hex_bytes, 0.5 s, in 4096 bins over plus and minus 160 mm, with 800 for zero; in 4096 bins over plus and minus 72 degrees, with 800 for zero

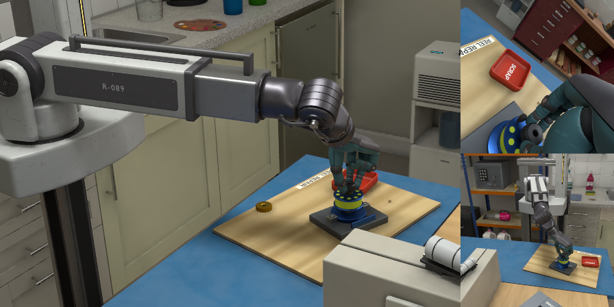R 192 658 1279, 0 100 -2, 66 2 75, 17, tips 16 30 121, 24 62 123, 6 63 123, -8 28 64, -17 31 57. Camera 751, -2 41 91, 100 6 0

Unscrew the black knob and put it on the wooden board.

7FC7FB7ED7F37FE29BF857FE77183580883A811804844822800800800800800800
